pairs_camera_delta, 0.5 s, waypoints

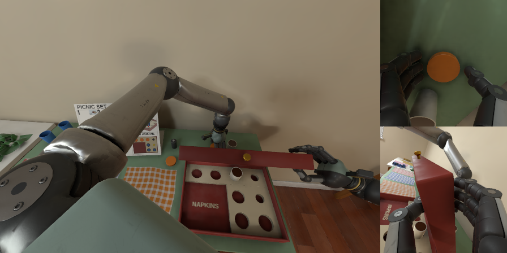R 354 105 452, -90 -40 16, 43 -88 21, 31, tips 0 -25 145, 23 24 147, 0 24 146, -23 25 147. L 149 118 809, 0 69 72, -28 -69 67, 72, tips 0 46 145, 23 -44 147, 0 -44 147, -23 -44 147. Base. Head 32 46. Camera 682, 0 -70 -72

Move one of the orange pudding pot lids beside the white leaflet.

R: position x=+0 y=+0 z=+0 rotation rx=+0.0 ry=+0.0 rz=-0.1 grip=-1 thumb thumb_x=+0 thumb_y=+1 thumb_z=-1 index index_x=+0 index_y=+0 index_z=+0 middle middle_x=+0 middle_y=+0 middle_z=+0 ring ring_x=+0 ring_y=-1 ring_z=-1 | L: position x=+0 y=+0 z=+0 grip=-15 thumb thumb_x=+0 thumb_y=-8 thumb_z=+0 index index_x=+0 index_y=+9 index_z=+0 middle middle_x=+0 middle_y=+8 middle_z=+0 ring ring_x=+0 ring_y=+9 ring_z=+0 | base forward=+0 left=+0 turn_left=+0.0 | head pan=-0.2 tilt=+0.0
